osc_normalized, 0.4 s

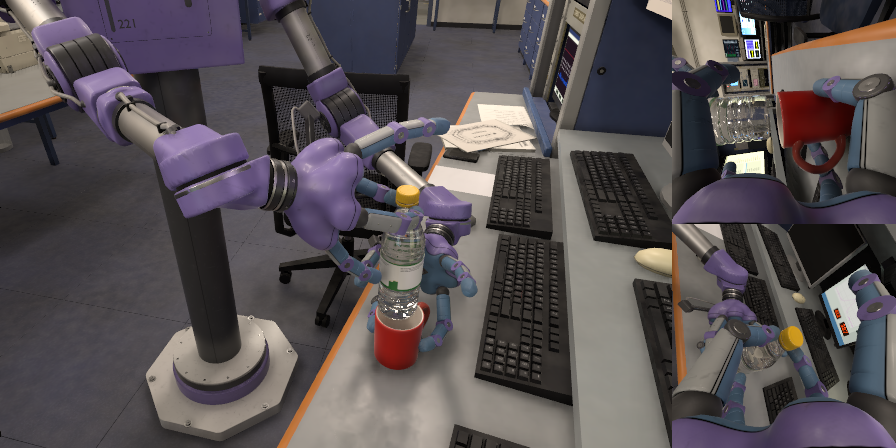R 729 242 304, -5 93 -37, 100 6 0, 20, tips 0 -20 177, 115 0 177, 0 19 178, -116 0 177. L 725 258 89, 63 -75 -17, -62 -36 -70, 186, tips 0 66 177, 89 0 179, 0 -140 161, -64 1 179. Camera 1196 -50 621, -78 32 -54, 38 93 0

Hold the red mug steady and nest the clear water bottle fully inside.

[-0.028, 0.031, 0.000, 0.000, 0.002, 0.036, 0.95, 0.000, 0.000, 0.000, 0.000, 0.000, 0.000, 0.000, 0.000, 0.000, 0.000, 0.000, 0.000, 0.000, 0.000, 0.000, 0.000, 0.000, 0.000, -0.87, 0.000, 0.000, 0.000, 0.000, 0.000, 0.000, 0.000, 0.000, 0.000, 0.000, 0.000, 0.000]
